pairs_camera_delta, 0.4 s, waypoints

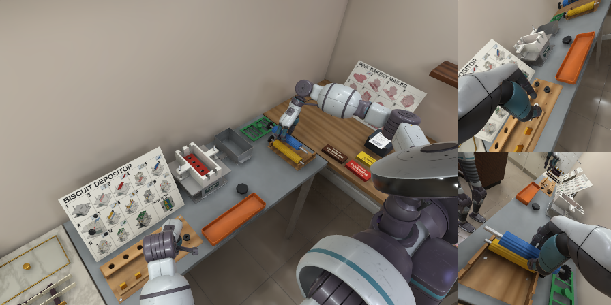R 293 -89 1579, 2 65 76, -76 50 -42, 32, tips 21 35 153, 34 87 154, 9 87 154. L -193 337 1128, -4 68 73, 6 73 -68, 11, tips 21 -36 153, 23 -80 155, 9 -54 93. Base. Camera 2052, 4 -68 -73

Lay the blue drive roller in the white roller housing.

R: position x=-130 y=+9 z=-73 rotation rx=+3.2 ry=+3.1 rz=-2.7 grip=-14 thumb thumb_x=+5 thumb_y=+38 thumb_z=-15 index index_x=-2 index_y=-20 index_z=-6 middle middle_x=-1 middle_y=-18 middle_z=-7 | L: position x=+0 y=+0 z=-1 rotation rx=+0.1 ry=+0.0 rz=+0.0 grip=+1 thumb thumb_x=-1 thumb_y=+0 thumb_z=-1 index index_x=-1 index_y=+0 index_z=+0 middle middle_x=+0 middle_y=+0 middle_z=+0 | base forward=+0 left=+0 turn_left=+0.0
